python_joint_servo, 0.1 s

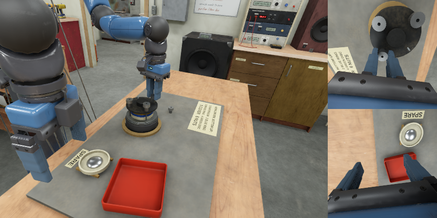R joints 35 16 100 0 -115 -35, 438 -465 1029, 0 0 -100, 0 100 0, 94. L joints -35 33 64 0 -98 100, 530 -99 988, 0 0 -100, -91 42 0, 23. Torso joints 825. Base. Camera 655 -673 1287, -12 84 -52, 98 18 7
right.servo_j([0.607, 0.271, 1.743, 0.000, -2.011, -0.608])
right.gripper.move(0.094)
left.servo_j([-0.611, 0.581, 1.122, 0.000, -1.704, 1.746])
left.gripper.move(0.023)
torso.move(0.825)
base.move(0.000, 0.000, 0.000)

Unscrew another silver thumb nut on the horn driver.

left.servo_j([-0.610, 0.582, 1.122, 0.000, -1.706, 2.225])
left.gripper.move(0.000)
